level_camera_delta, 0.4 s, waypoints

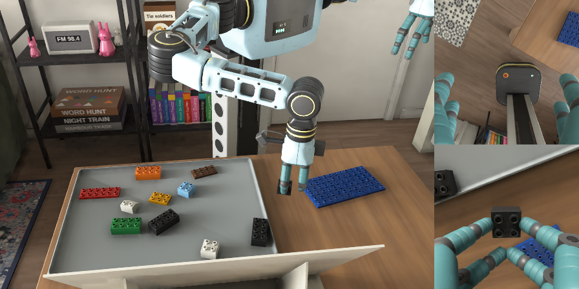R 166 585 664, -1 100 -1, 24 1 97, 26, tips 19 -21 131, 19 21 131, -19 7 127, -19 -7 127. L 500 368 937, 0 100 0, -82 0 -57, 112, tips 19 66 131, 19 -66 131, -19 -66 131, -19 66 131. Base. Camera 655, -1 58 81, 100 1 0

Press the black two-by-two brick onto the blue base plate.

R611504555500457500485t500511496i500482493m500497499r500503499 L500500500500500500500 B500500500
